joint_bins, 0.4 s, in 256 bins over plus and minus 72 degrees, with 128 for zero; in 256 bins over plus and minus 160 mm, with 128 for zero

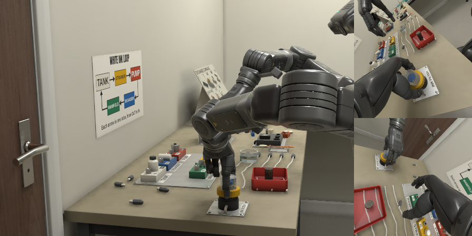R joints 139 59 -108 125 -81 58 -153, 435 -154 153, 0 0 -100, 76 65 0, 80, tips 15 -1 125, 24 94 125, 6 94 126, -10 40 66, -22 39 60. L joints 126 40 -118 103 138 -51 -51, 450 86 55, -7 1 -100, 6 100 0, 61, tips 15 -9 125, 24 -84 125, 6 -85 125, -10 -40 65, -22 -40 58. Torso joints 169. Base. Camera 427 1301 445, 12 -98 -17, -99 -12 -2

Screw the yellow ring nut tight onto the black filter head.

128 128 128 128 128 128 128 212 128 128 128 128 128 128 128 128 128 128 128 128 128 128 128 157 121 95 149 109 169 191 160 128 128 128 128 128 128 128 128 128 128 128 128 129 128 129 128 128 128 128
